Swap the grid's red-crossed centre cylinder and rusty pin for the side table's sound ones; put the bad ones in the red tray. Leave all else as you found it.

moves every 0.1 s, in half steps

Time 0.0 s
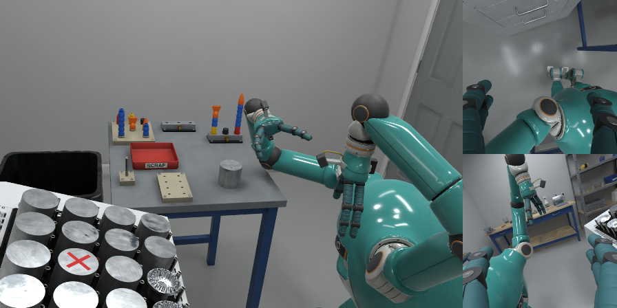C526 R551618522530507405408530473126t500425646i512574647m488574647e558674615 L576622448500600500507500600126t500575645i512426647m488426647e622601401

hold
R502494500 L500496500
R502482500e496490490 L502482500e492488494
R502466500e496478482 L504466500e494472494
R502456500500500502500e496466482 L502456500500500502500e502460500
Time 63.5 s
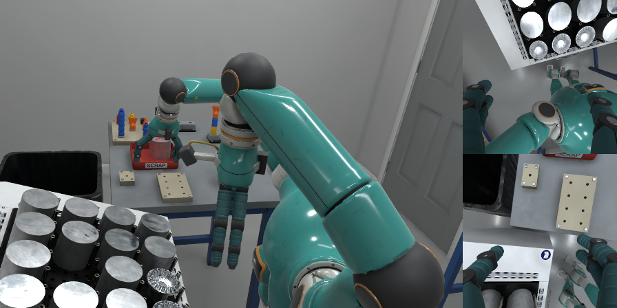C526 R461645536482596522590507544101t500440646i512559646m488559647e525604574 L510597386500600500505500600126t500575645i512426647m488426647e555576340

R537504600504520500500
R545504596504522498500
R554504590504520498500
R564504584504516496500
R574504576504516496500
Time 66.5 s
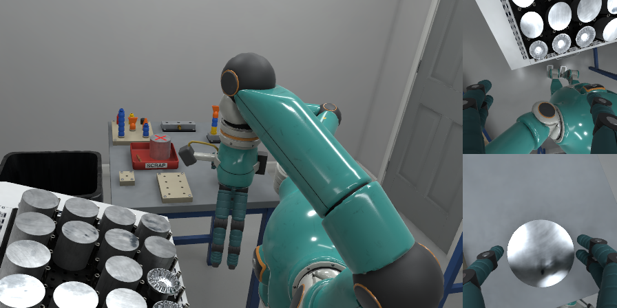C526 R519676588501594534600500499101t500440646i512559646m488559647e593615578 L510597386500600500505500600126t500575645i512426647m488426647e555576340

R500500500
hold
Rt500505500i500495500m500496500
Rt500506500
Ri500494500m500496500
Ri500494500m500495500
Ri500494500
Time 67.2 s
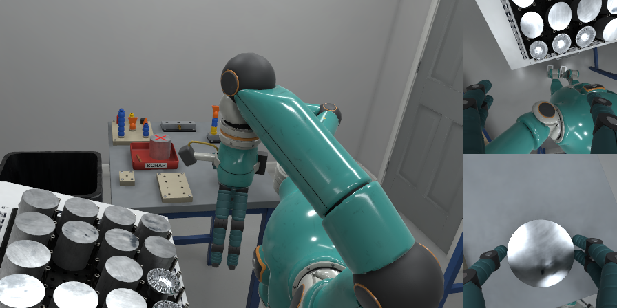C526 R519676588501594534600500499090t500446646i512552646m488554647e593615578 L510597386500600500505500600126t500575645i512426647m488426647e555576340

Rt500501500i500494500m500495500
Rt500502500i500494500m500495500
Rt500503500i500494500m500495500
Rt500504500i500499500m500495500
Rt500504500m500495500
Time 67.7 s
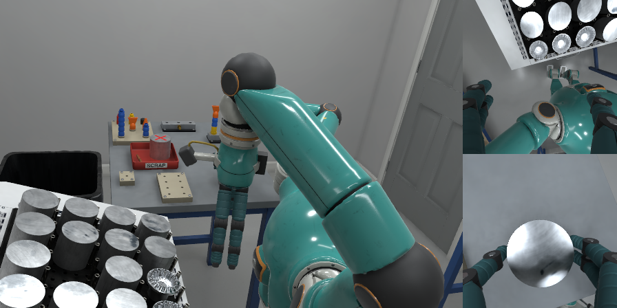C526 R520676588501594534600500498080t500449646i512547646m488547647e593615578 L510597386500600500505500600126t500575645i512426647m488426647e555576340

Rt500504500m500500499
Rt500504500m500501500
Rt500504500
Rt500504499i500495500m500494500
Rt500519498i500483499m500483499
Rt500532494i500472497m500473497
R500496500t500537492i500469496m500470496
R500480500t500538490i500468494m500469494
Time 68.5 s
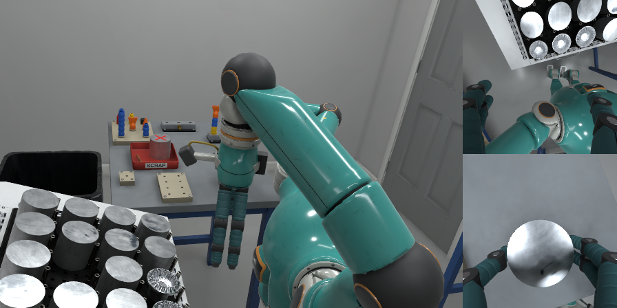C526 R520676588501594534600500499074t500454645i512545646m488545646e593615578 L510597386500600500505500600126t500575645i512426647m488426647e555576340

R498460500t500539490m500469495
R498430500e500508504
R498404496
R488394490
R474398482500498500500e458476510
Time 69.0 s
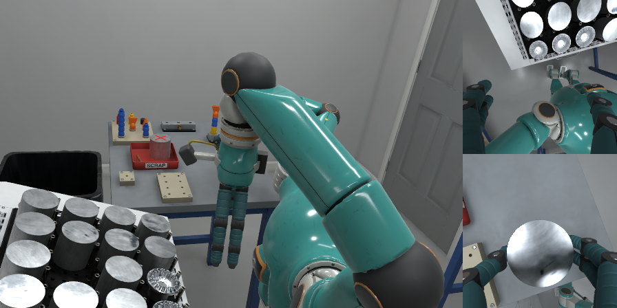C526 R519660588501594534600500499073t500454645i512544647m488545647e591615579 L510597386500600499505501600126t500575645i512426647m488426647e555576340

R454420474502488500500e446472512
R440446466504478500500e440470510
R430464458504470500500e436472508
R424474454504466500500
R416480450504464500500
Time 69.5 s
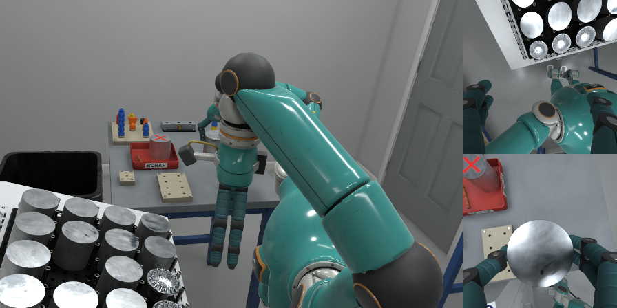C526 R502644579493593536598499520073t500454645i512544647m488545647e573608582 L510597386500600499505501600126t500575645i512426647m488426647e555576340

R410484448506464500500
R410486445506466502500
R412484438504464502500
R420482430504464500500
R428482424504464500500e404508485
